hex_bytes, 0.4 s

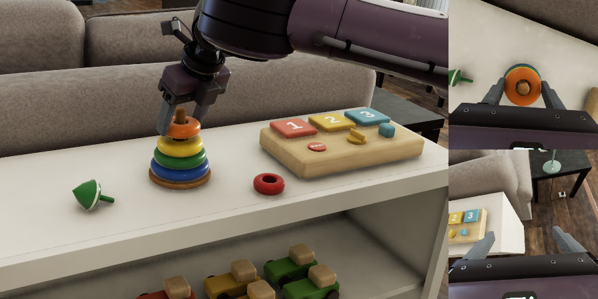R 670 220 1054, -38 73 56, 89 13 44, 110. L -61 356 868, -27 92 29, 75 1 66, 66. Camera 462, 2 42 91, 100 -5 0

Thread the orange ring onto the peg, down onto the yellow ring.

8008008008008008000007C67FC8777F880280B7CF
